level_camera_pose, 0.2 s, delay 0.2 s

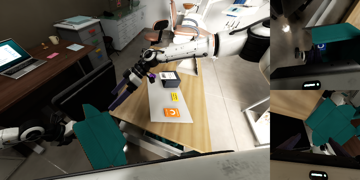R -107 367 253, -68 63 -37, 14 -38 -91, 128. L -251 569 133, 45 89 13, 79 -46 41, 3. Base. Head -7 50. Camera 1332, 0 76 65, 100 0 0
R473592313432563463514462409128 L437642283545589513579454541003 B500500500 E500500

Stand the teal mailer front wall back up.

R496589322446579470542494409128 L437642283544589513579454540000
